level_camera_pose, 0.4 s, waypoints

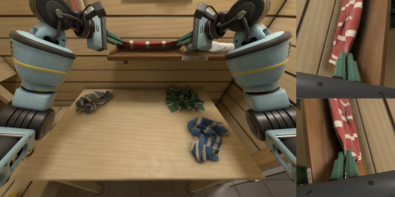R 136 104 473, -55 47 70, 1 -83 56, 4. L -125 101 473, 55 46 70, 0 83 -55, 4. Base. Head 0 42. Camera 1263, 0 67 74, 100 0 0
R534526368445547570501417556004 L469525368555546570500583445004 B500500500 E500500

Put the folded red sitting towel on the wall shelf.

R534530365445545571501416554000 L469529365555544570500585447000 B499500500 E499500
